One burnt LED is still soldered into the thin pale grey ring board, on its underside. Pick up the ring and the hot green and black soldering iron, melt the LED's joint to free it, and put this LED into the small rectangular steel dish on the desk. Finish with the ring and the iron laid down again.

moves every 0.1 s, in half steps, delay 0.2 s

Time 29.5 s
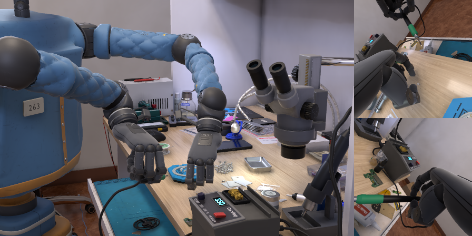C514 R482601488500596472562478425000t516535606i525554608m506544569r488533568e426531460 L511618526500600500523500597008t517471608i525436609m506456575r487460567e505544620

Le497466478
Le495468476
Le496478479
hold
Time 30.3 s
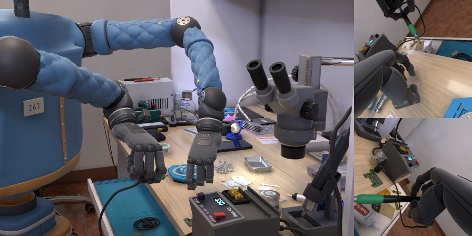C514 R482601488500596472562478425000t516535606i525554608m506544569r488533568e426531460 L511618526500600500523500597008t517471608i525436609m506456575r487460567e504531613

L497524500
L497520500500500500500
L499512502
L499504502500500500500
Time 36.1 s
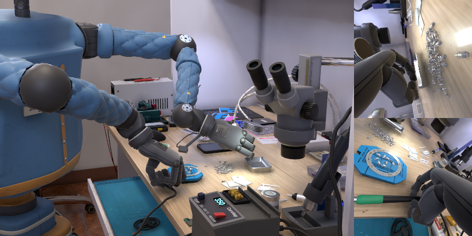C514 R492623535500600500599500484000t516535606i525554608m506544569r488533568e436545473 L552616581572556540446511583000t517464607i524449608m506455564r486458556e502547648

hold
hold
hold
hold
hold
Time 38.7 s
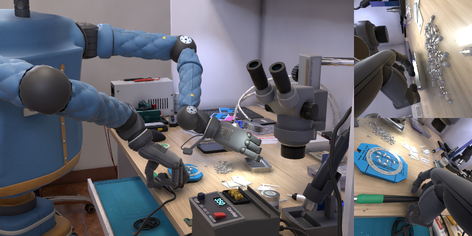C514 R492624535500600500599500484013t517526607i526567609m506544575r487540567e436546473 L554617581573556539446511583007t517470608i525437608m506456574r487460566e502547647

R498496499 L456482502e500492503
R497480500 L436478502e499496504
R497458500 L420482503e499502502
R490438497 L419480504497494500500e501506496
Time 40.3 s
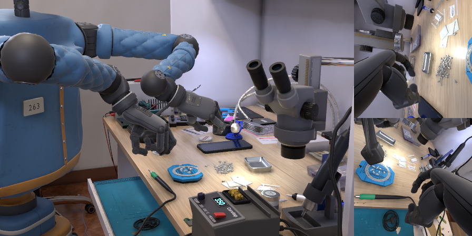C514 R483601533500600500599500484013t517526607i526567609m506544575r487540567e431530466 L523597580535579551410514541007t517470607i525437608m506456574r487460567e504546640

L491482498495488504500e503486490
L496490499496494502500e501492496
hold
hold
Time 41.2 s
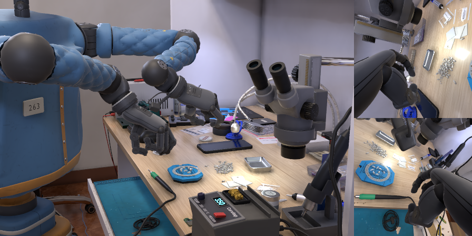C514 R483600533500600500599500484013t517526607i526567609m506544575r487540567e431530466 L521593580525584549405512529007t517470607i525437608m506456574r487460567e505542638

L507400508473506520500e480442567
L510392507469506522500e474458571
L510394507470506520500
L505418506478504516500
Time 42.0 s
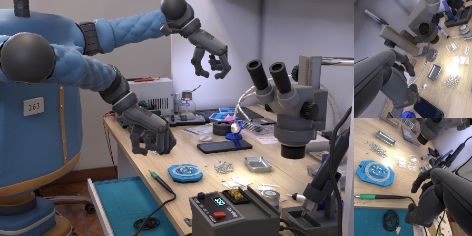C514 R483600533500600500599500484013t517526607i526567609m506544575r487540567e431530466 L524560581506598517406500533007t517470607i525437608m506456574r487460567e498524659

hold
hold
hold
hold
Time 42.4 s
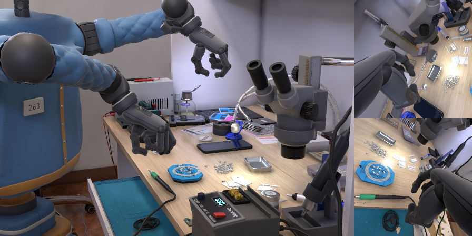C514 R483600533500600500599500484013t517526607i526567609m506544575r487540567e431530466 L524559581506598517406500533007t517470607i525437608m506456574r487460567e497524659

hold
hold
hold
hold
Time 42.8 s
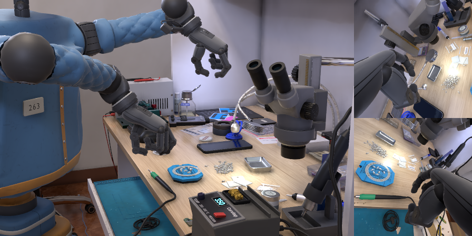C514 R483600533500600500599500484013t517526607i526567609m506544575r487540567e431530466 L524560581506598517406500533007t517470607i525437608m506456574r487460567e497524659

done
